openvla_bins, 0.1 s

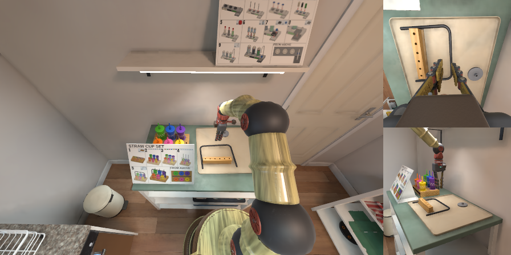R 196 71 956, 0 65 76, -4 -76 65, 24. Base. Camera 916, 0 -67 -75

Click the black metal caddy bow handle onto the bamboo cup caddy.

128 133 140 127 127 128 46 128 128 128
